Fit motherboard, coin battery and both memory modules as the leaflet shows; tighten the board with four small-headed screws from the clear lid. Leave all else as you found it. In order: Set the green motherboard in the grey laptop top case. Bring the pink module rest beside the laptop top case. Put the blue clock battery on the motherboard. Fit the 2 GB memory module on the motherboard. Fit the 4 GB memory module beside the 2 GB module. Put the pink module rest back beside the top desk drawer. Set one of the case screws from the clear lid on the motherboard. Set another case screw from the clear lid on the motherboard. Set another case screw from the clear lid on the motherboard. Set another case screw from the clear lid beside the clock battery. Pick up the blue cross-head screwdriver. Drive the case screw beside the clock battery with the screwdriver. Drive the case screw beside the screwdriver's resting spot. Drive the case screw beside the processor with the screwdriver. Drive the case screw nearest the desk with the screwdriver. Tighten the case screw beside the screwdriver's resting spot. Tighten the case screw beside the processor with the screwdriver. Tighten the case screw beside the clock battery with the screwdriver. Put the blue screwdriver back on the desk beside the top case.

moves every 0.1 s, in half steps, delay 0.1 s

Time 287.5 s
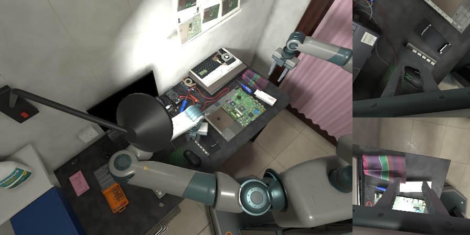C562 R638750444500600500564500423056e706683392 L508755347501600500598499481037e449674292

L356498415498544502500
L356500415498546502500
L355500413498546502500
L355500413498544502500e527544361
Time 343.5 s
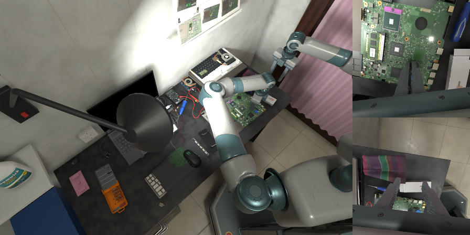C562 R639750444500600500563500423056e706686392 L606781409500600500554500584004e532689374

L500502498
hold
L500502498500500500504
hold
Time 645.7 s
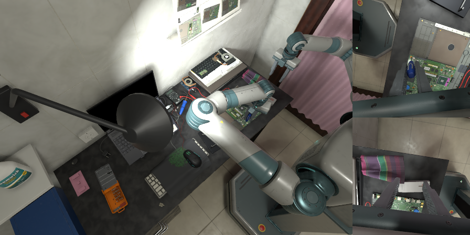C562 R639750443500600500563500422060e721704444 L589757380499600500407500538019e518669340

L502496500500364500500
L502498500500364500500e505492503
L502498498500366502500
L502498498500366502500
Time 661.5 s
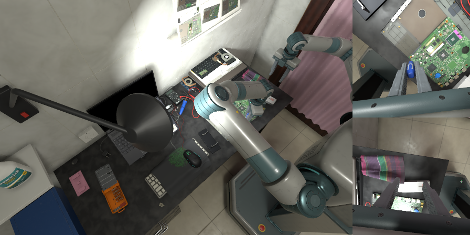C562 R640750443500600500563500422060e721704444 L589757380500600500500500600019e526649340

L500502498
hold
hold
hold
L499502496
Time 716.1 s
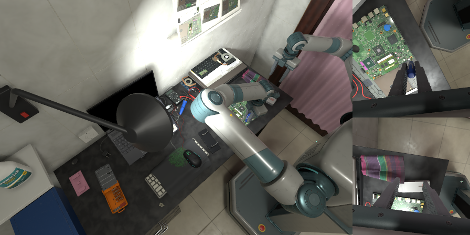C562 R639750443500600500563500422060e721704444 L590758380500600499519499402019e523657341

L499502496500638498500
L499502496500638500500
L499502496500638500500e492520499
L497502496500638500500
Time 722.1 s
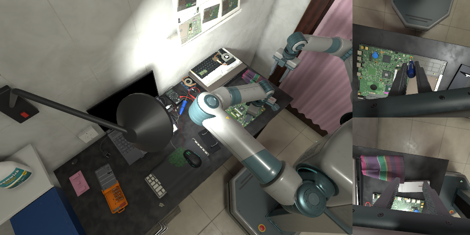C562 R640750443500600500563500422060e721704444 L590758380500600500439500421019e520662340

L497506496500638498500e494520499
L497506496500638498500
L497508496500638498500e491518497
L498508498500638498500
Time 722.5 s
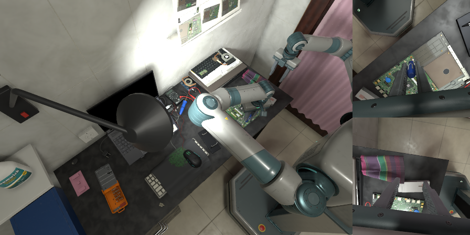C562 R640750443500600500563500422060e721704444 L589758380499600500400499494019e520663340

L498508498500610500500
L498506498500564500500
hold
hold
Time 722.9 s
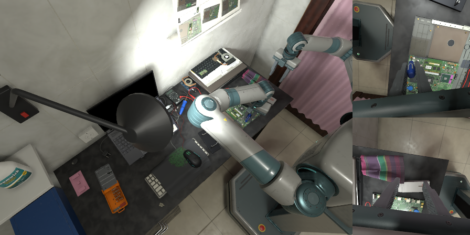C562 R640750443500600500563500422060e721705444 L589758380499600500418499557019e519665340

hold
L499506496500494500500
L499502496500454500500
L501498496500410500500e504492501
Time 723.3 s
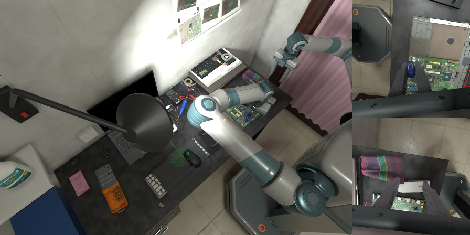C562 R640750443500600500563500422060e721704444 L589758380500600500419500558019e519665340

L501498496500378500500
L502498498500368500500
L502498498500364502500e507490505
L502498498500364502500
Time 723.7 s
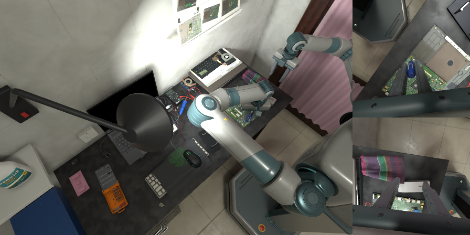C562 R640750443500600500563500422060e721705444 L589758379500600500400500497019e519664340

L502498500500364502500e509484505
L502498500500364500500
L500498500500364500500
L500498498500364500500e506486501
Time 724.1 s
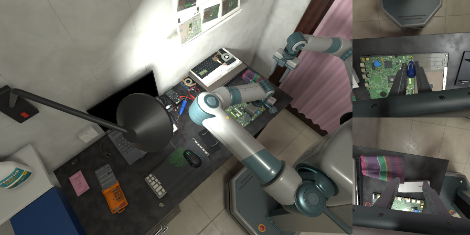C562 R640750443500600500563500422060e721705444 L590758380500600499436499423019e521661340

L500498498500364502500
L500498500500364502500
L500500500500364500500e509484503
L500500500500364500500
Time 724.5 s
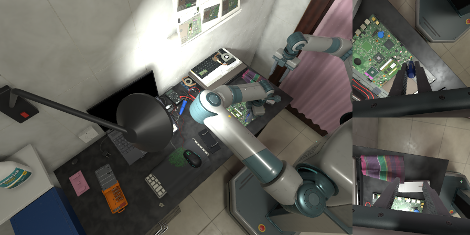C562 R639750443500600500563500422060e721705444 L590758380500600499516499401019e522658341

L500498498500364500500
L498498498500364500500e508484501
L498498498500364500500
L498498498500364500500
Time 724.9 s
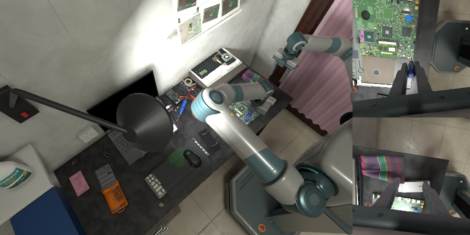C562 R639750443500600500563500422060e721704444 L589758380501600499585499447019e523655341

L497498496500364500500e510476498
L497498496500364500500
L499498496500364502500
L499498496500364502500
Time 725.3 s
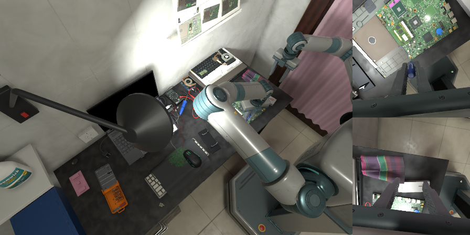C562 R640750443500600500563500422060e721704444 L589758380501600500596499528019e525650340

L499498496500364500500e517476503
L497498496502364500500
L497498496502370500500
L499502496502440500500
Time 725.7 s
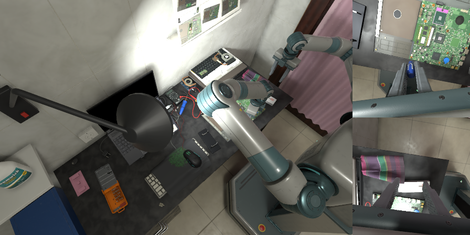C562 R640750443500600500563500422060e721704444 L589758380500600500542500591019e528645341

L500508498500532500500
L502508500500602500500e470554501
L500508500500630500500e465564500
L500508500500636498500e471556499
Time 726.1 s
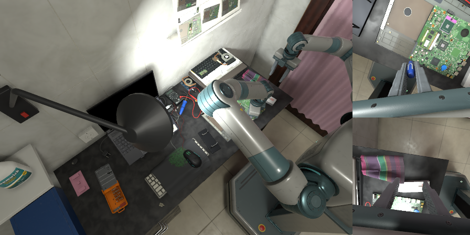C562 R640750443500600500563500422060e721704444 L589758380500600500540500592019e528647341

L500508498500638498500e480540499
L502508498500638500500e486534502
L502508498502638500500e488532502
L502508498500638500500e490528502
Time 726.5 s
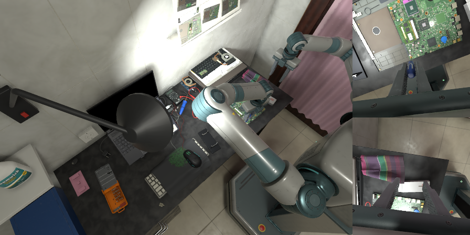C562 R639750443500600500563500422060e721704444 L589758380500600500595500532019e524654341

L502508498500638498500e490528502
L501508496500638500500e492526503
L501508496502640500500e494524503
L501508496502640500500
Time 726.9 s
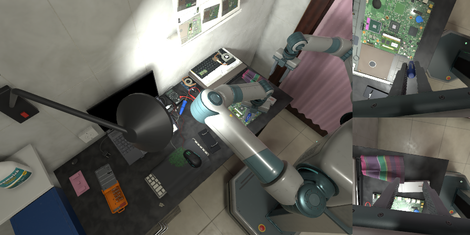C562 R640750443500600500563500422060e721704444 L589758380500600499587499450019e522657341

L501508496500638500500
L499508496500638500500
L499508496500638498500e494522501
L499508494500638498500e494516499
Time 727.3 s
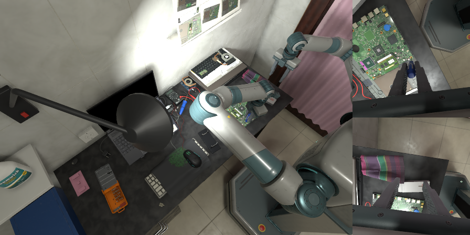C562 R640750443500600500563500422060e721705444 L590758380500600499519499402019e521660341

L499508494502638500500
L499508494502640500500
L497508496500640500500
L497508496500638498500e494518499
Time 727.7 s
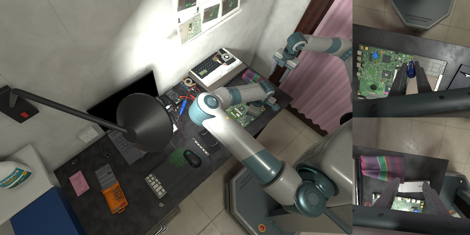C562 R640750443500600500563500422060e721705444 L590758380499600500439499421019e520662340

L497508496500638498500
L497508496500638498500
L497508496500638500500
L498508498500638500500e494516499
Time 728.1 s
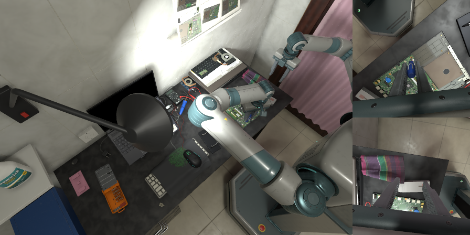C562 R640750443500600500563500422060e721705444 L589758379499600500400499494019e519664340

L498508498500610500500
L498508498500564498500
hold
hold
